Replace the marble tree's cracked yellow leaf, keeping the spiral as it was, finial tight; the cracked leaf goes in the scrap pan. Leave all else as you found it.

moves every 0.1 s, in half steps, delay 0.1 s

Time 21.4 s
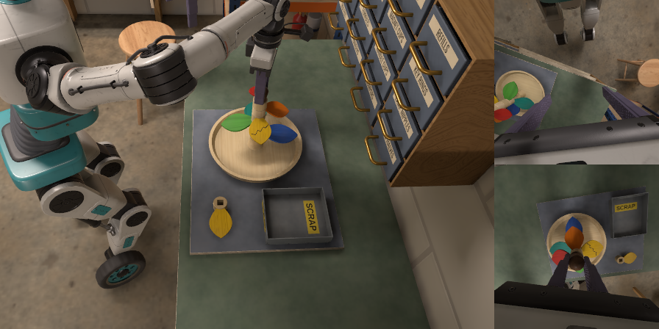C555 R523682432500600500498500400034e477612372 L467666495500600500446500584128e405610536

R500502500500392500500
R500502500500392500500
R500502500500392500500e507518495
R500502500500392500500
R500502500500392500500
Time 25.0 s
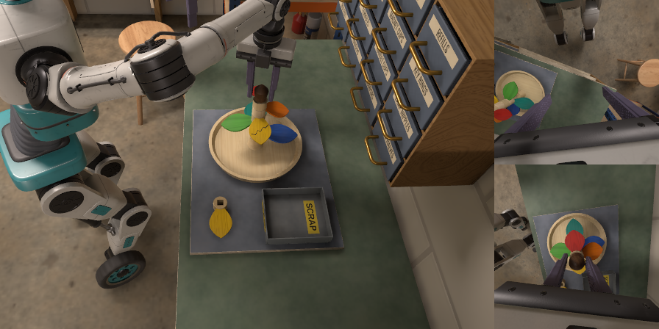C555 R523682432500600500591500459044e476609374 L467666495500600500446500584128e405610536

R500500500500608500500
R500500500500606500500e493484509
R500500500498606500500
R500500500498608500500e497494504
R500498500500608500500e503506494
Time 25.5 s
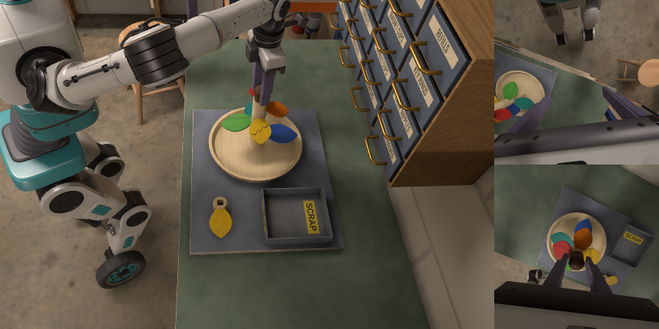C555 R523682432500600500511500401044e474605376 L467666495500600500446500584128e405610536

R500500498500608500500e501502496
R500500500500608500500e500502498
R500500502500608500500e498498500
R500502500500608500500e500500500
R500500500498604500500e500498502
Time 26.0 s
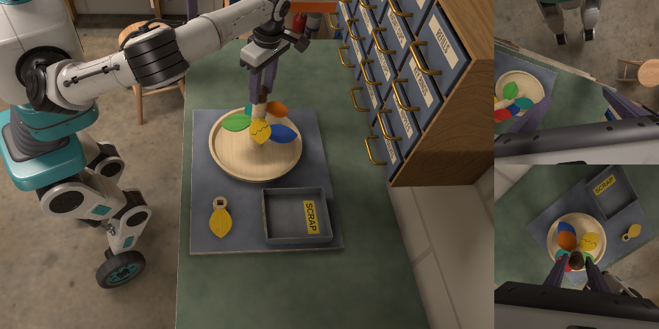C555 R523682432500600500420500440044e474605375 L467666495500600500446500584128e405610536

R500500498498588500500e502504498
R500500500500566500480
R500500500500536500500
R500500500500508500500
R500500500500476500500
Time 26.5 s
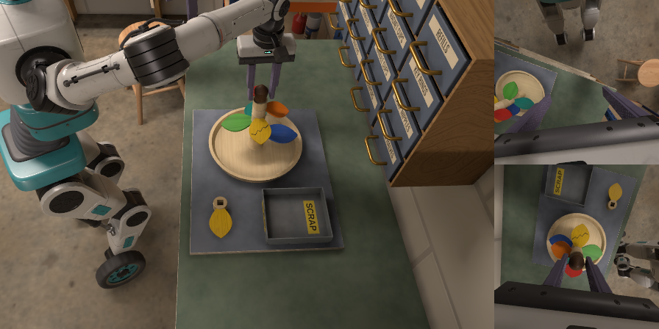C555 R523682432500600500401500486034e474605376 L467666495500600500446500584128e405610536

R500502500500448500500e507516493
R500502500500422500500
R500504500500402500500
R500504500500392500500
R500504500500392500500e511522489
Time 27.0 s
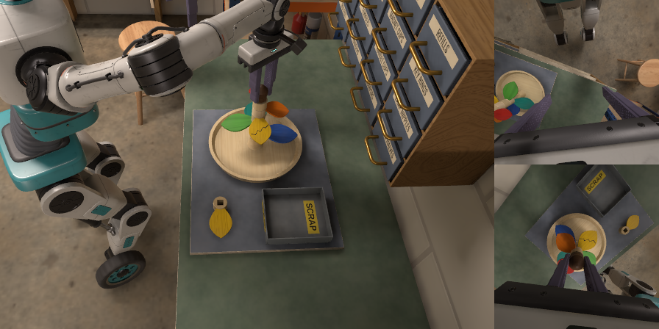C555 R523682432500600500439500421034e476609374 L467666495500600500446500584128e405610536

R500504500500392500500
R500504500500390502500
R500504500500390502500
R500504500500392500500e507520491
R500504500500392500500
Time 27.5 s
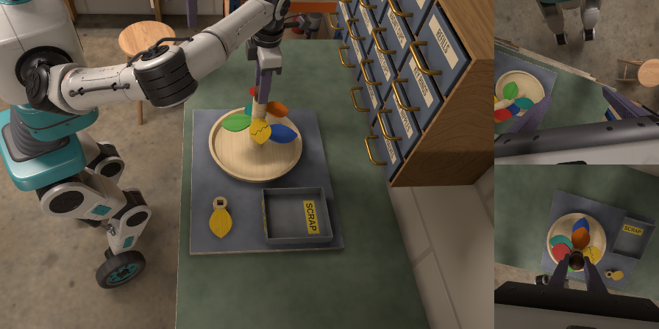C555 R523682432500600500537500407034e478614372 L467666495500600500446500584128e405610536

R500504500500392500500
R500504500500392500500
R500504500500390500500e507518495
R500504500500390500500
R500504500500392500500
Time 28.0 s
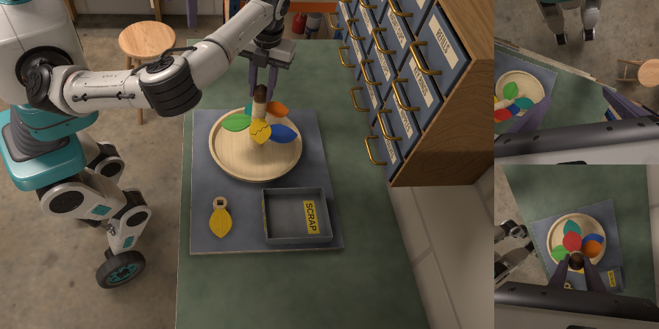C555 R523682432500600500599500485034e479617371 L467666495500600500446500584128e405610536

R500504500500392500500
R500504500500392500500
R500504500500392500500
R500504500500390500500
R500504500500390500500e498494502
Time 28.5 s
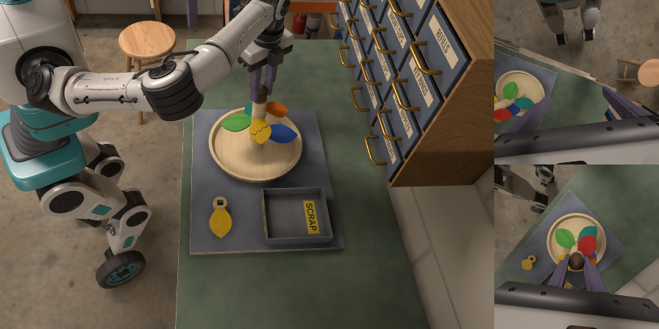C555 R523682432500600500563500577034e480619370 L467666495500600500446500584128e405610536

R500504500500392500500
R500504500500392500500
R500504500500394500500
R500504500500412500500
R500504500500434500510
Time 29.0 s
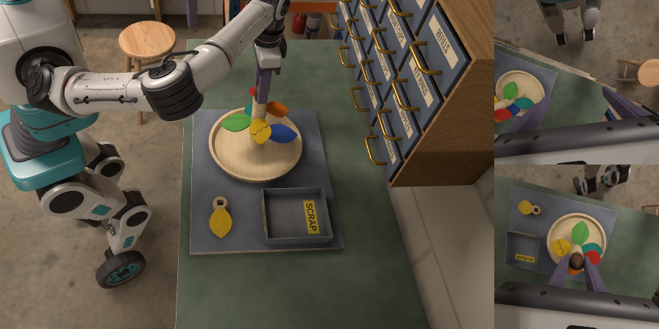C555 R523682432500600500472500596034e480619370 L467666495500600500446500584128e405610536

R500504500500464500500
hold
hold
R500500500500500500500
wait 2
R500500500500526500500
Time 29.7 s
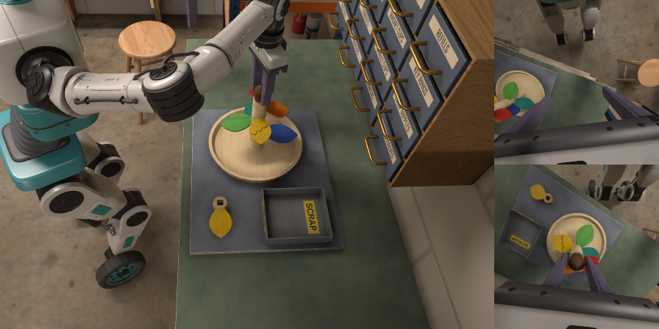C555 R523682432500600500457500590044e480619370 L467666495500600500446500584128e405610536

R500500500500554500500e500500500
R500498500500578500500
R500500500500598500500
R500498500500606500500e497490504
R500498500500608500500
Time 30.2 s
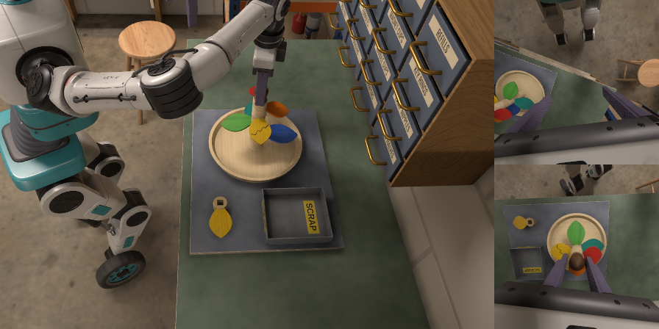C555 R523682432500600500533500595044e479617371 L467666495500600500446500584128e405610536

R500500500500608500500
R500500502500608500500e496490503
R500500500500608500500
R500500500500608500500
R500498500500608500500
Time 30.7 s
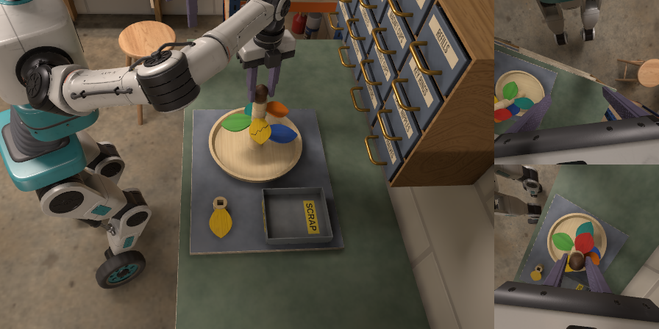C555 R523682432500600500598500520044e478613372 L467666495500600500446500584128e405610536

R500498500500608500500e496488503
R500500500500608498500
R500500500500608500500
R500500500500608500500
R500500500500608500500e493486507
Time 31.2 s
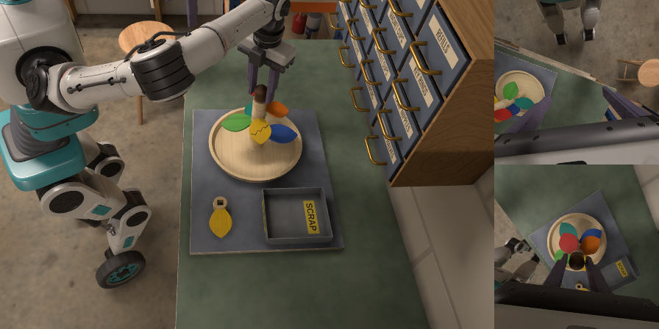C555 R523682432500600500567500426044e476609374 L467666495500600500446500584128e405610536

R500500500500608500500
R500500500500608500500
R500500500498606500500e495486507
R500500500498606500500e500500500
R500500500500608500500e500500500
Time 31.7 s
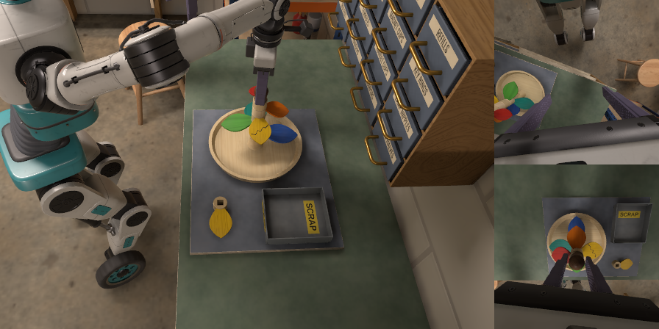C555 R523682432500600500471500404044e474606375 L467666495500600500446500584128e405610536

R500500500500608500500e500502498
R500498500500608500500e500498500
R500500498500604500500e500502500
R500500500500588500500
R500500500500566500480
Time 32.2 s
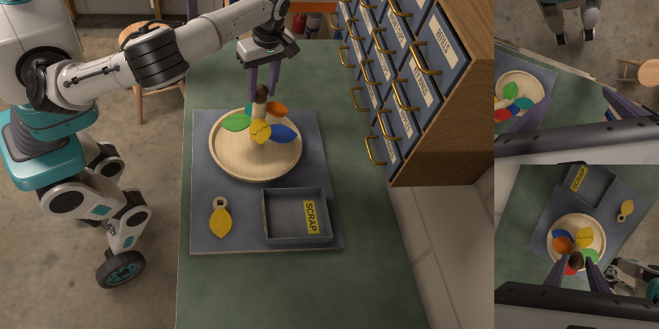C555 R523682432500600500404500471044e474605375 L467666495500600500446500584128e405610536

R500500500500536500500
R500500500500508500500
R500502500500478500500e507510495
R500502500500448500500
R500502500500420500500
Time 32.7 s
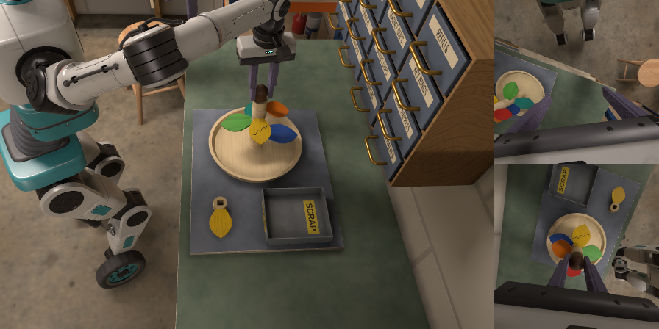C555 R523682432500600500405500467034e474606375 L467666495500600500446500584128e405610536

R500502500500402500500
R500502500500394500500e511522489
R500502500500392500500
R500502500500392500500
R500502500500392500500
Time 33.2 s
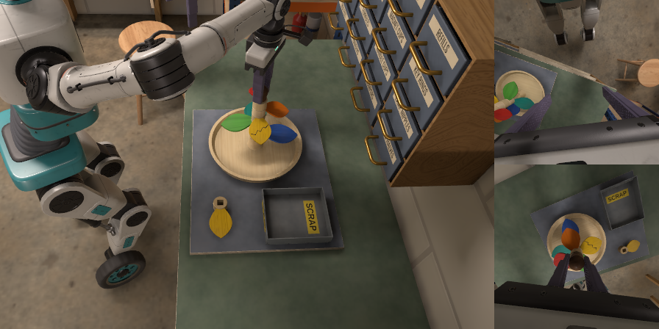C555 R523682432500600500476500403034e476610373 L467666495500600500446500584128e405610536

R498502500500392500500e509520491
R498502500500390500500
R498502500500390500500
R498502500500392500500
R500502500500392500500e507518495
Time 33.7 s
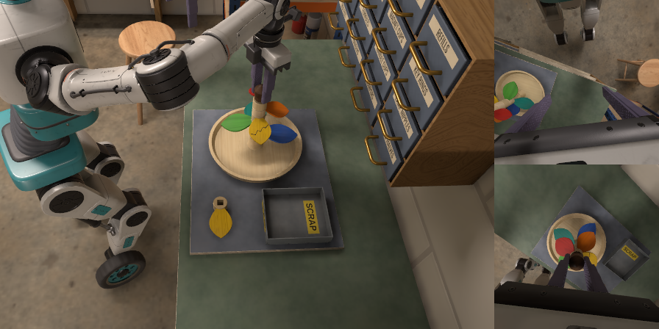C555 R523682432500600500571500430034e478614371 L467666495500600500446500584128e405610536

R500502500500392500500
R500502498500392500500
R500504498500392500500e506514497
R500504498500392500500
R500504498500392500500
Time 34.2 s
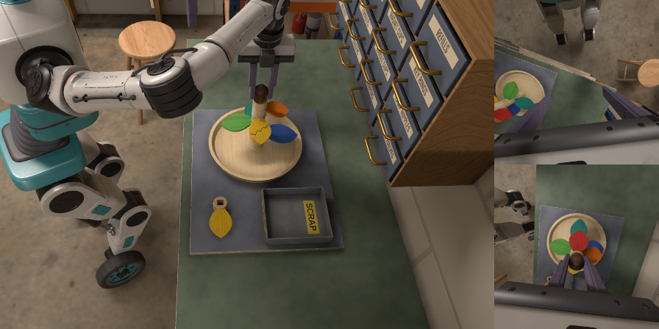C555 R523682432500600500597500526034e480618370 L467666495500600500446500584128e405610536

R500504498500392500500
R500504498500392500500
R500504498500392500500
R500504498500392500500e497492504
R500504500500392500500
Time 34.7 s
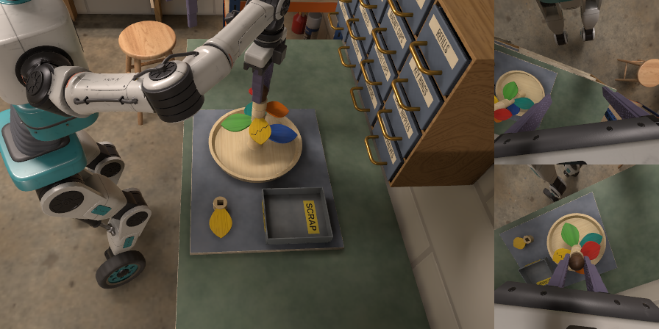C555 R523682432500600500527500596034e480618370 L467666495500600500446500584128e405610536

R502504500500394500500
R502504500500412500500
R500502498500436500500
R500498500500464500500
R502492500
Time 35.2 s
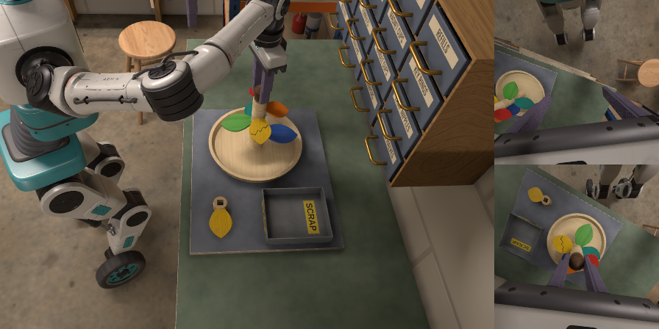C555 R523681432500600500457500590034e480619370 L467666495500600500446500584128e405610536

hold
hold
hold
R500486500
R499476496
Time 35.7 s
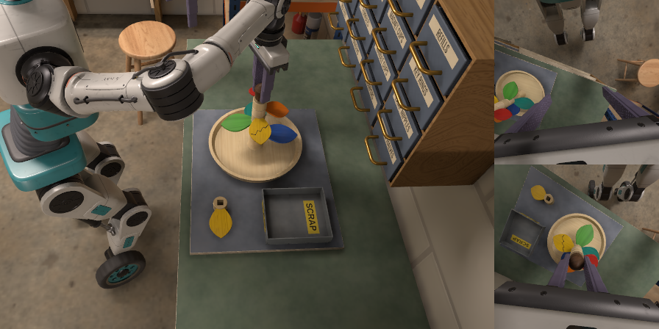C555 R523679432500600500457500590034e479618371 L467666495500600500446500584128e405610536

R497480479500506500500
R496494457500514500500
R495518433500520500500e485528444
R493538418498524502500
R491554414498526502500
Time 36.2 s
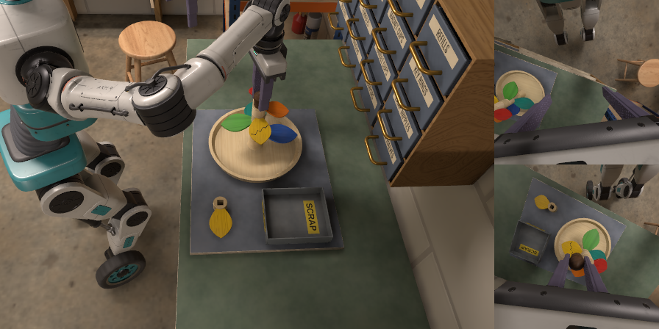C555 R522681418500600500470500595034e476622359 L467666495500600500446500584128e405610536

R491560416500526500500
R490566420500524500500
R492570424500524500500
R493576429498522500500
R493580432498520500500
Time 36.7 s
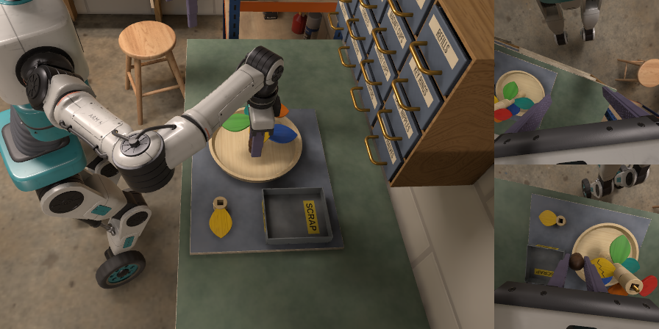C555 R519700396500600500493500600034e467638342 L467666495500600500446500584128e405610536

R494584441500518500500
R495586449500516500500
R497588461498512500500
R497584473498508500500
R498562484500504500500
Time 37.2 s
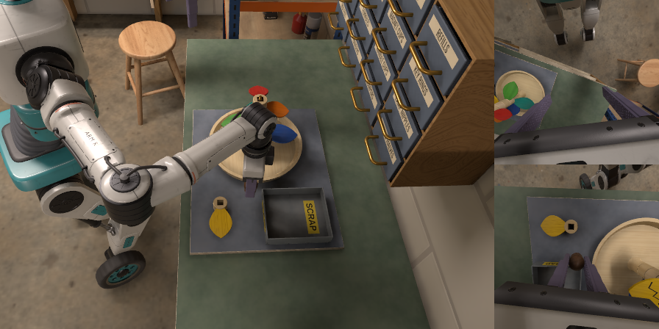C555 R518724383500600499507501600034e461648336 L467666495500600500446500584128e405610536

R499538492
R500518498
hold
hold
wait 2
R500504502
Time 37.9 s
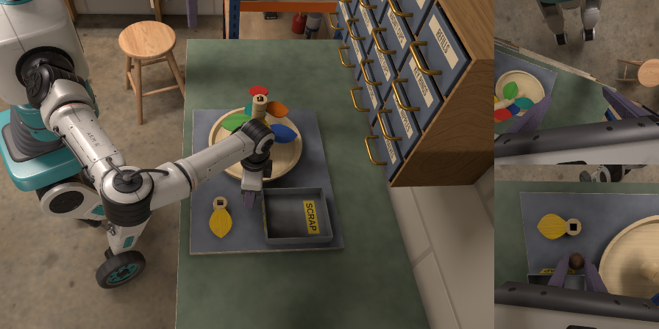C555 R518729382500600500507500600034e461649336 L467666495500600500446500584128e405610536

R500510502500502500500
R500516500
R500520500
R500518500
R498514500500500500522
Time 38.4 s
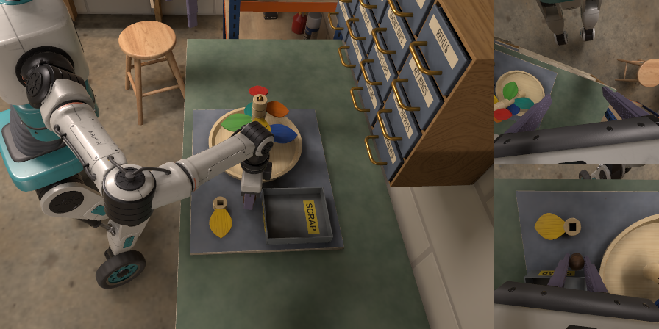C555 R518733383500600500508500600034e462648337 L467666495500600500446500584128e405610536

R500506500
hold
hold
hold
hold
R500486500
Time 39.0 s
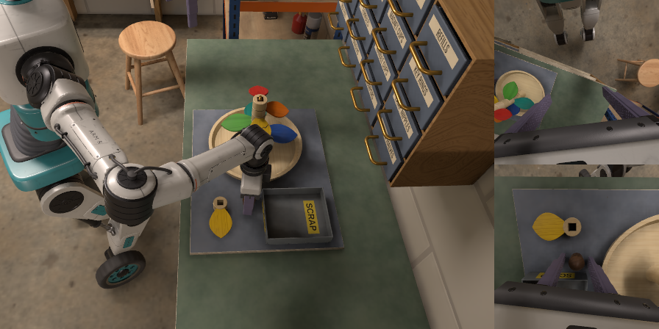C555 R518734382500600500508500600056e462648337 L467666495500600500446500584128e405610536

R500466500
R500440502
R499418506500504500500
R502404518500516500500
R504402533500528500500
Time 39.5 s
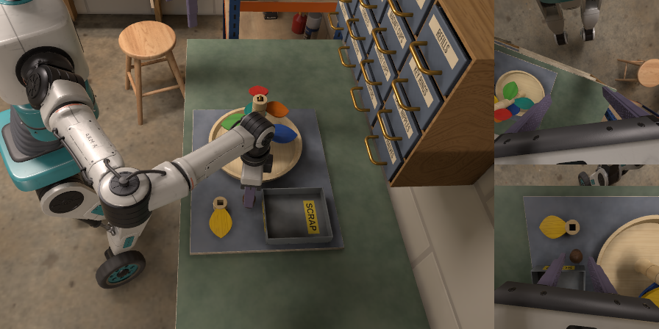C555 R518719384500600500511500599056e461648336 L467666495500600500446500584128e405610536

R506406547498538500500
R506414559500548502500
R507422571500558502500
R508428578500566500500
R509434584500570500500
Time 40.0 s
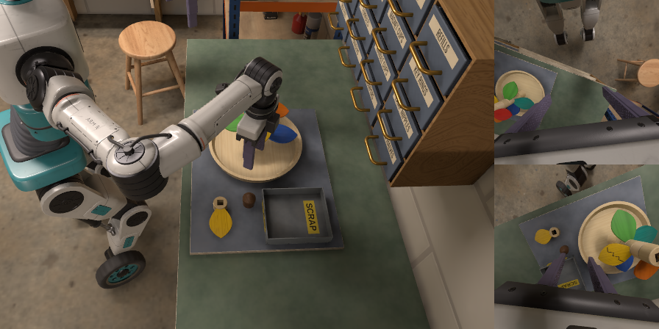C555 R520695399500600499554501584056e469630347 L467666495500600500446500584128e405610536

R511442588502572500500
R511450588502574500500
R509458586500574500500
R508470578500566498500e518464565
R508482564502554498500
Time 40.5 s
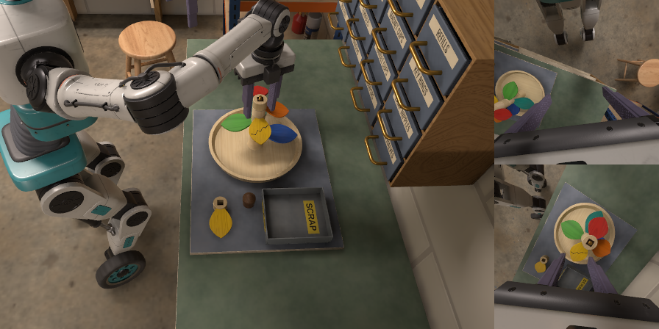C555 R522680423500600499595501531056e476614367 L467666495500600500446500584128e405610536

R504496543502536500500
R503506525500520500500
R503506510500510498500
hold
hold
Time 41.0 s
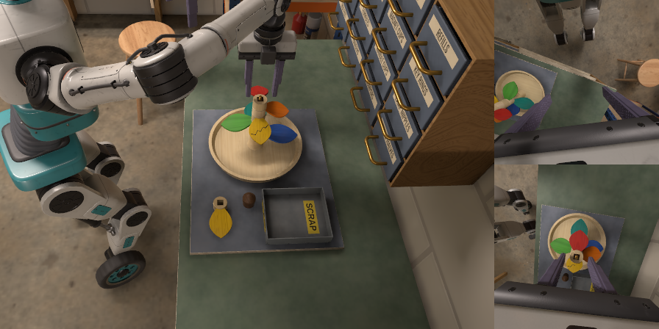C555 R523680432500600499600500506056e477611373 L467666495500600500446500584128e405610536

hold
hold
R500508500500498500500
R500520498
R500534498500498500500
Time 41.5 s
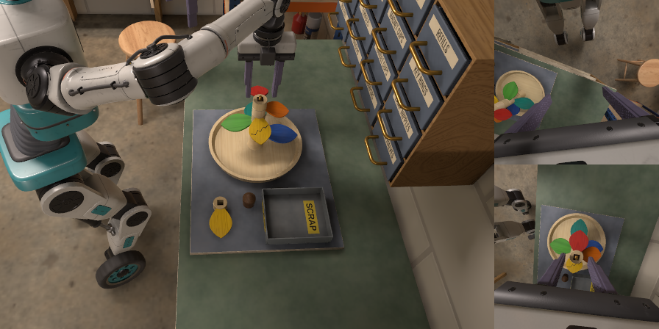C555 R523682432500600500600500507056e477612372 L467666495500600500446500584128e405610536

R500542498
R500536500
R500524500
R500512500
hold
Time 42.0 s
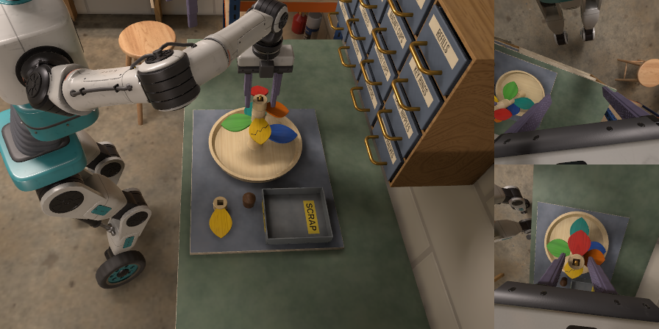C555 R523690432500600500600500508056e478614372 L467666495500600500446500584128e405610536

R500500500
R500500500500500500468
hold
hold
hold
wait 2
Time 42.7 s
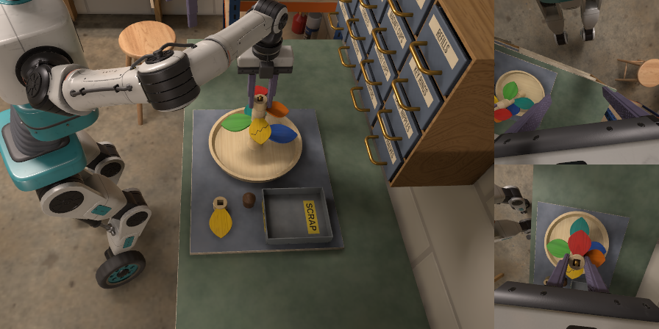C555 R523690432500600500600500508036e478615372 L467666495500600500446500584128e405610536

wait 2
R500486500
R500468500
R500448500
R498440500
R487454488500496500500
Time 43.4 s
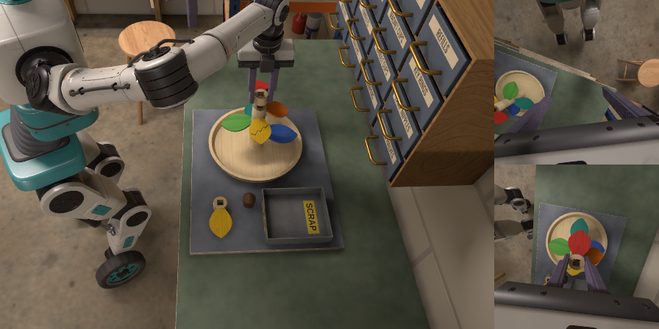C555 R523681431500600500600500508036e477611372 L467666495500600500446500584128e405610536

R473482472500494500500e487506464
R456514454500490502500e482524437
R443536442500488502500e478536422
R437552439500488502500
R439560440500486502500
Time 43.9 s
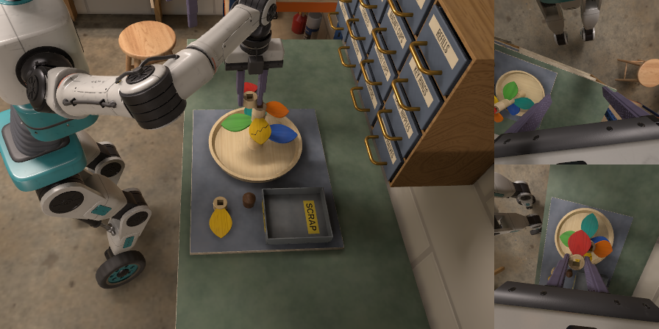C555 R512683421501600500599499516036e471618355 L467666495500600500446500584128e405610536

R443566442500486502500
R445572444498488502500
R448576449498490502500
R452580453500490500500
R457586458500492500500
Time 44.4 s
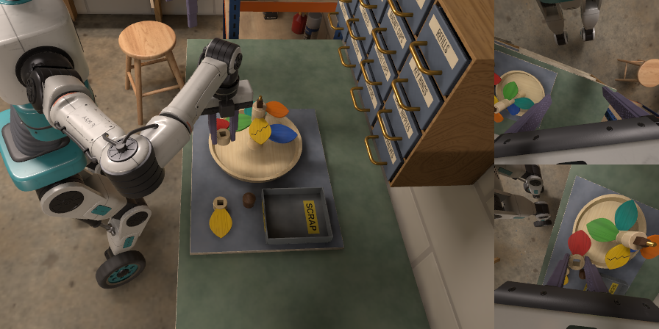C555 R497702405500600500596500527036e462643337 L467666495500600500446500584128e405610536

R463590463500492502500
R471592472498494502500e464572481
R480588481498496500500e470544486
R489570489e481522491
R497552496
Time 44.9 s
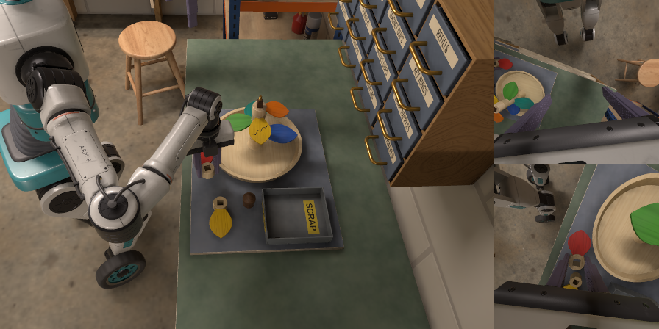C555 R489727397500600500594500533036e453661331 L467666495500600500446500584128e405610536

R500538498
R500528500500500500520
R500514500
hold
hold
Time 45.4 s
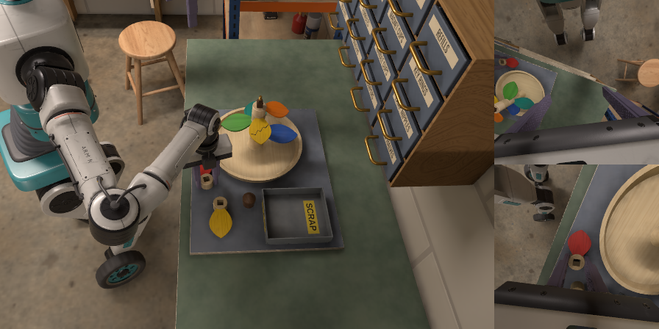C555 R489735397500600500594500533036e453661331 L467666495500600500446500584128e405610536

hold
hold
hold
hold
R500486500
R502466502
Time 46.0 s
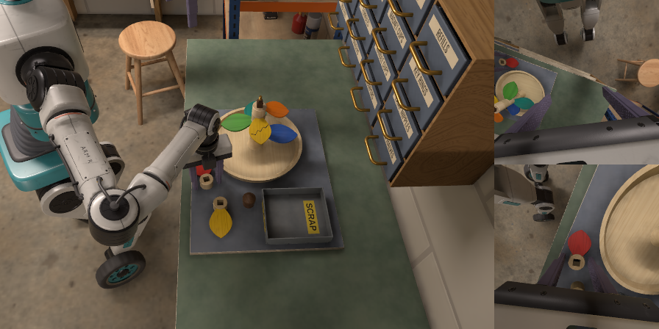C555 R489734397500600500594500533056e453661331 L467666495500600500446500584128e405610536

R505438507500494500500
R511414510500488500500
R520404519500480500500
R527402528500470500500
R535406537500460500500
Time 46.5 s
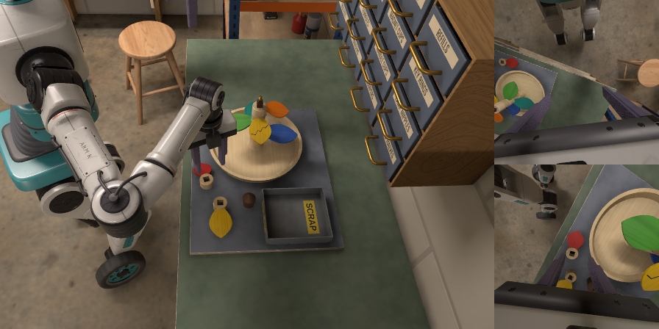C555 R493711401500600500588500548056e459650334 L467666495500600500446500584128e405610536

R543412542500454500500
R548416547500450500500e535392553
R552420551500446500500e534410561
R555426556500440500500
R559432560502436500500
